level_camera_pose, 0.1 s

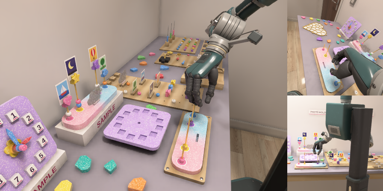R 176 305 477, 9 97 -24, -90 -3 -43, 19, tips 15 30 125, 23 64 125, 6 64 125, -10 40 66, -22 39 60. Base. Camera 1255, 0 52 86, 100 -1 0
R544576369509597476410497457019t500500500i500500500m500500500r500500500l500500500 B500500500

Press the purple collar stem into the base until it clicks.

R541587373510597476412497453019
